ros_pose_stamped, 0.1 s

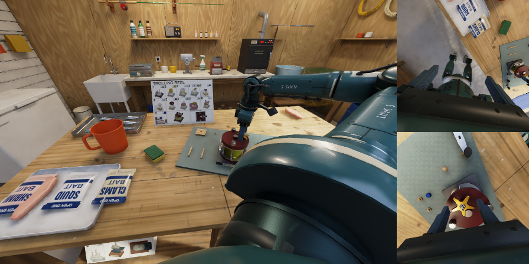R 263 -539 157, 0 1 -100, -24 97 1, 64. L 352 20 512, 0 0 -100, 0 -100 0, 110. Base. Head -47 35. Camera 89 -65 493, 55 -60 -57, -74 -68 0
right_pose: {position: {x: 0.2634, y: -0.5391, z: 0.1573}, orientation: {x: 0.122, y: -0.993, z: -0.005, w: 0.001}}
right_gripper: {position: 0.0637}
left_pose: {position: {x: 0.3522, y: 0.0196, z: 0.5125}, orientation: {x: 1.000, y: 0.000, z: 0.000, w: 0.000}}
left_gripper: {position: 0.1100}
base: {forward: 0.0000, left: 0.0000, turn_left: 0.000}
head: {pan: -0.828, tilt: 0.609}

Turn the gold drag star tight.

right_pose: {position: {x: 0.2635, y: -0.5376, z: 0.1573}, orientation: {x: 0.321, y: -0.947, z: -0.004, w: 0.002}}
left_pose: {position: {x: 0.3520, y: 0.0194, z: 0.5125}, orientation: {x: 1.000, y: 0.000, z: 0.000, w: 0.000}}
